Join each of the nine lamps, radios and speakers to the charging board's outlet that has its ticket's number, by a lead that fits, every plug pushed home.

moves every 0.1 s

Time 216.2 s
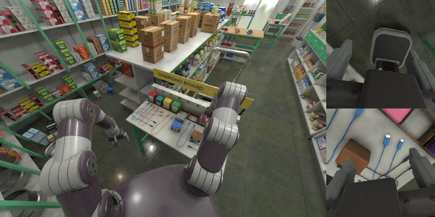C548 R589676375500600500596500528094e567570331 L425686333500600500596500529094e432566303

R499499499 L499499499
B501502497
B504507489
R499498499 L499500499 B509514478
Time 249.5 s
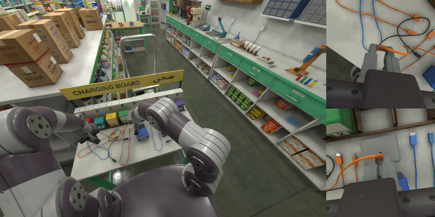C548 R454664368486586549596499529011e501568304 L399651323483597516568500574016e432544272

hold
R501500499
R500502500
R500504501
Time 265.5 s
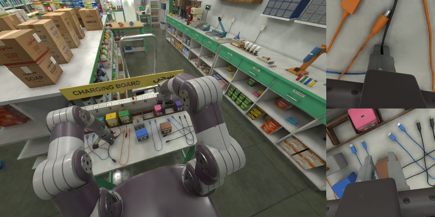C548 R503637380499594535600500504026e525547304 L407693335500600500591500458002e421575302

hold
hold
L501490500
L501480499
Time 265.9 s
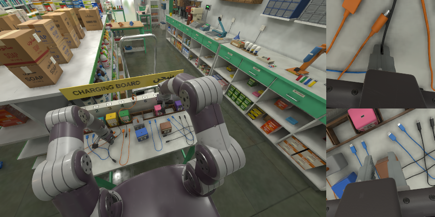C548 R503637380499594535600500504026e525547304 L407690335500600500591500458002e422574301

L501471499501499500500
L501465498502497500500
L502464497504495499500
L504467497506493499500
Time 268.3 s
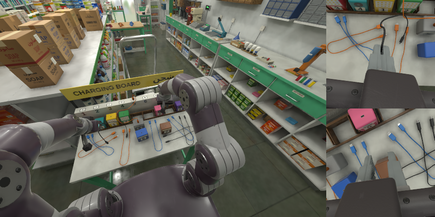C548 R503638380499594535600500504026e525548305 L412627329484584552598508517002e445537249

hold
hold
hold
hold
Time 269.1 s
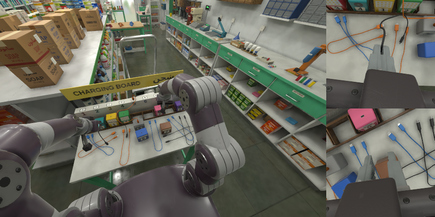C548 R503638380499594535600500504026e525548305 L412627329484584552598508517002e445537249

hold
hold
hold
hold
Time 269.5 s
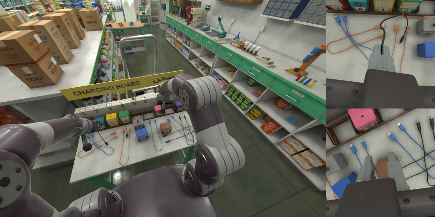C548 R503638380499594535600500504026e525548305 L412627329484584552598508517002e445537249

hold
hold
hold
hold
hold
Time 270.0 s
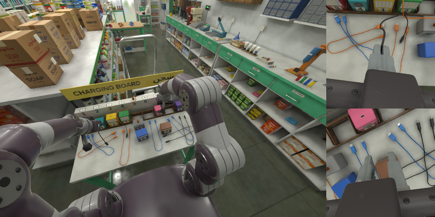C548 R503638380499594535600500504026e525548305 L412627329484584552598508517002e445537249

hold
hold
hold
hold
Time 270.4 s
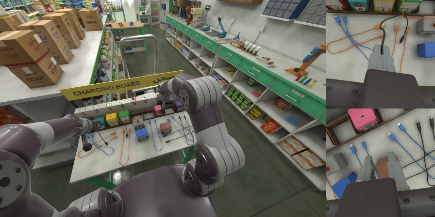C548 R503638380499594535600500504026e525548305 L412627329484584552598508517002e445537249

hold
hold
hold
L506502499499499499500
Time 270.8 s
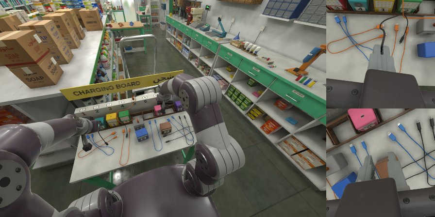C548 R503638380499594535600500504026e525548305 L413627329485584551598507517002e445537249

Re500501500 L513506498498498498500e499495506
L525511498497497497500
L535516498495495496500
L544520497494494495500
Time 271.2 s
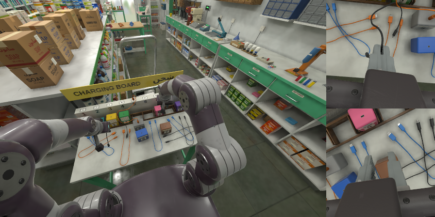C548 R503639380499594535600500504026e525549305 L424634328485588545597504523002e445536252

L549522497493494495500
L551523496493494494500
L551524496493494493500
L547522496494494493500
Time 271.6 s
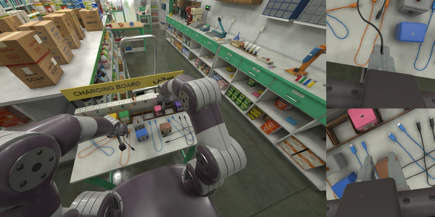C548 R503639380499594535600500504026e525549305 L444644327488593534595500533002e448539259

L541520496494495494500
L528516497495496495500
L515514496495496496500
L500516496495496496500
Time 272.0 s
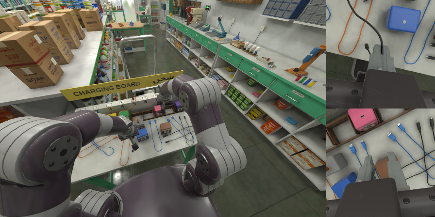C548 R503639380499594535600500504026e525549305 L454650326491596527592498538002e451542266

L489519496494495496500
L481524495493493496500
L477527495493492496500
L473529495493493497500
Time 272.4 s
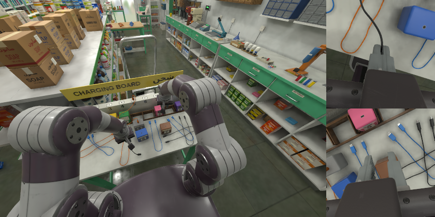C548 R503639380499594535600500504026e525549305 L446662325496599515587496549002e449546277

L471530495494494498500
L469530495494495498500
L469529495495495499500
L470530495495495499500
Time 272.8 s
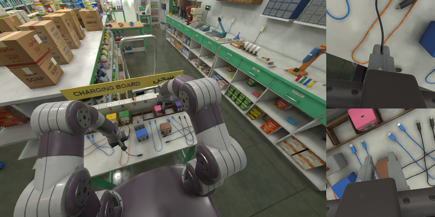C548 R503639380499594535600500504026e525549304 L433676323499600506583498556002e440554288

L471531496495495499500
L474530497496496499500
L478529498497497500500
L485524499
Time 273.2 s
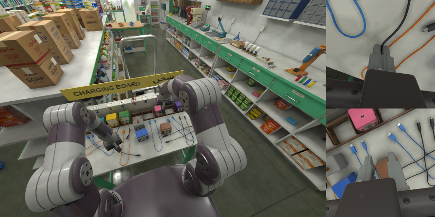C548 R503639380499594535600500504026e525549304 L423689322501600500580500560002e431565297

L492517500
L497509500500500500500
L499503500500500500517
hold
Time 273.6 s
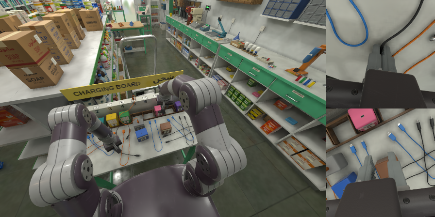C548 R503639380499594535600500504026e525549304 L421692322500600500580500560005e429569300

hold
hold
hold
hold
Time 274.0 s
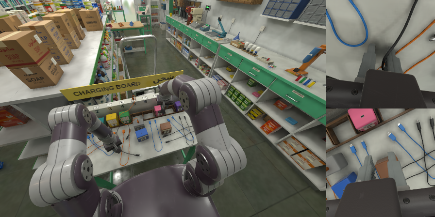C548 R503639380499594535600500504026e525549304 L421692322500600500580500560019e429569300

L500495499
L500479499
L500463499
L501455499
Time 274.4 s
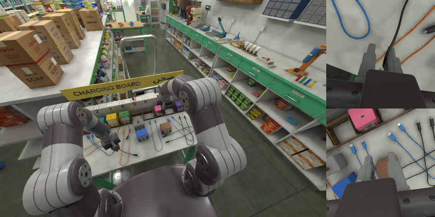C548 R503639380499594535600500504026e525549304 L421682322500600500580500560019e430563295

L501456498
L500473499
L500490499
hold
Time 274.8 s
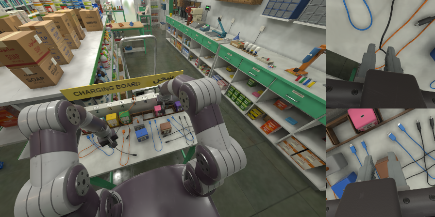C548 R503639380499594535600500504026e525549305 L421673322500600500580500560019e432555289

hold
hold
hold
hold
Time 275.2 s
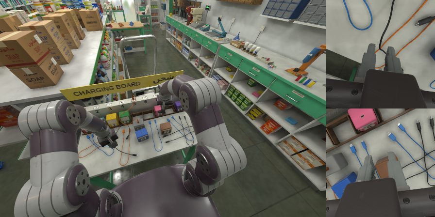C548 R503639380499594535600500504026e525549304 L421673322500600500580500560019e432555289

B500501500
L500499500 B500508500
B500521500
B500535500
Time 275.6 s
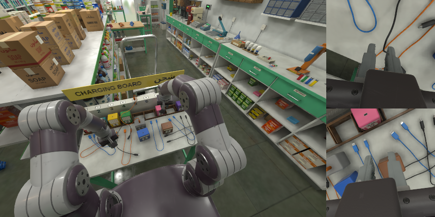C548 R502639380498594535600501504026e524549304 L420672322500600500580501560019e432555289

B499546500
B499555501
B499560501
B499562500
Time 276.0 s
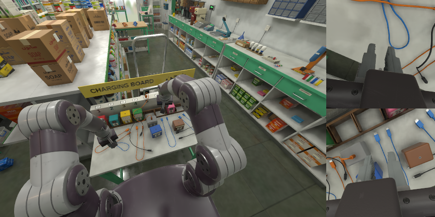C548 R503639380499594535600500504026e528549305 L421673322500600500580500560019e436555290

B500560500
B500554501
B499545501
B499533500
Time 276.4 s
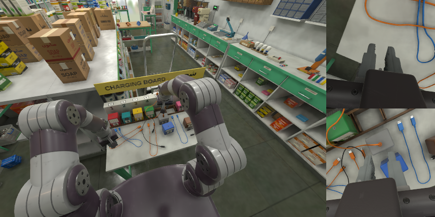C548 R504639380499594535600500504026e527549305 L422673323501600500580499560019e434555289

B500520500
hold
hold
hold
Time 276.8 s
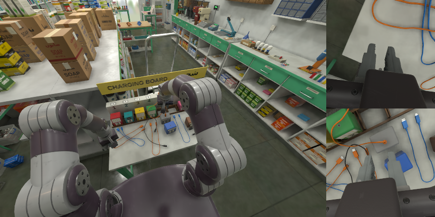C548 R504639380499594535600500504026e525549304 L422672322500600500580500560019e432555289

hold
hold
hold
hold
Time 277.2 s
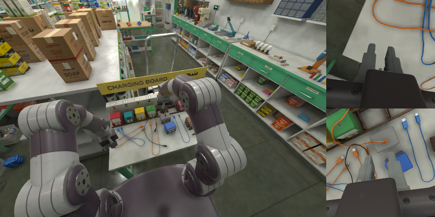C548 R503639380499594535600500504026e525549305 L421673322500600500580500560019e433555289

hold
R499502500500495497524 L503478519505504503500
R496504500501489493500 L505457539511508507500
R493509500501480486500 L509442554515510510500
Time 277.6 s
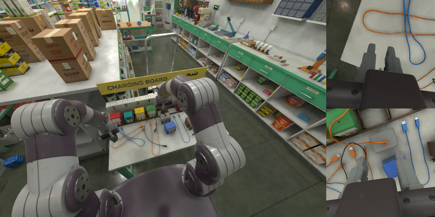C548 R502640380502593536599492515050e524549305 L423661333494599510584500554019e436551286

R490514500502471480500 L513435561517510510500
R484519501503463474500 L513442555516509509500
R479522501503457470500 L511456542513506507500
R474522499503455469500 L506476522507503503500
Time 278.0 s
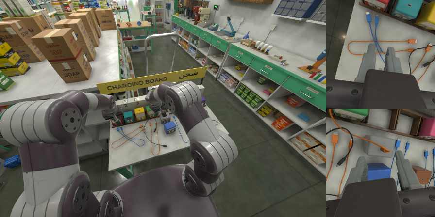C548 R496648381515589542572461557050e515555309 L427641353485594530589500545019e443545280

R471523497504454469500 L502492507
R466523496506453469500
R461523494506453470500
R455523492507453470500
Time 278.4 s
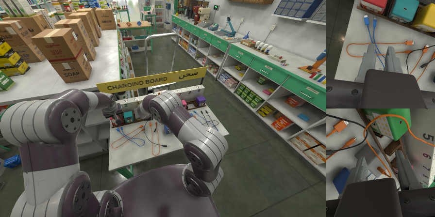C548 R479660379518576563487439578050e503564309 L428639355485594532590500544019e443545280

R450523490508454470500
R444523489509453470500
R440524488510453471500
R435524486512453472500
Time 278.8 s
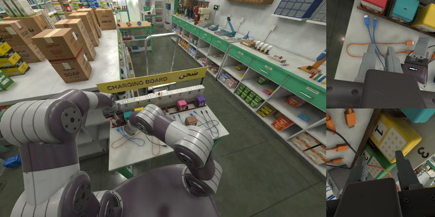C548 R458669376503563577425450544050e490577306 L428639355485594532590500544019e443545280

R432523485513453473500 L501499499
R431522485513454474500
R434521486513457477500
R445516488512464482500
